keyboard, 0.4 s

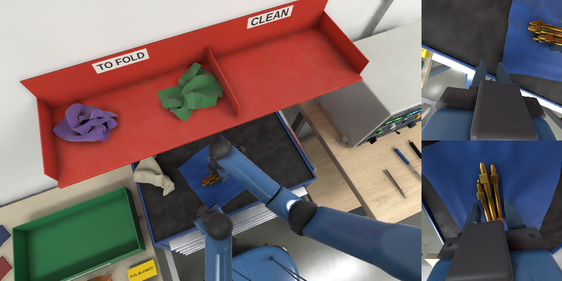R 13 961 330, 0 100 0, -61 0 79, 52. L -43 945 164, -22 93 30, 80 0 61, 26. Base. Camera 991, -2 90 44, 100 2 0

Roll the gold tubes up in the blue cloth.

R> r16
